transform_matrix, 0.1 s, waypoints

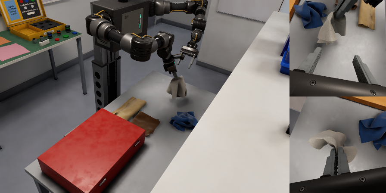R 508 -5 201, 37 29 -88, 61 -79 0, 4. L 481 133 228, 5 -64 -77, -100 -7 0, 71. Base. Camera 1027 -1113 941, -45 66 -60, 80 60 7
right matrix: 0.696 0.613 0.374 0.508 0.540 -0.790 0.289 -0.005 0.472 0.001 -0.881 0.201; gripper: 0.004
left matrix: 0.054 -0.997 0.049 0.481 -0.763 -0.073 -0.642 0.133 0.644 -0.003 -0.765 0.228; gripper: 0.071
base: 0.000 0.000 0.000

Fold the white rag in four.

right matrix: 0.697 0.612 0.374 0.508 0.540 -0.791 0.289 -0.005 0.473 0.001 -0.881 0.201; gripper: 0.001
left matrix: 0.117 -0.984 0.136 0.485 -0.760 -0.176 -0.626 0.120 0.640 -0.030 -0.768 0.224
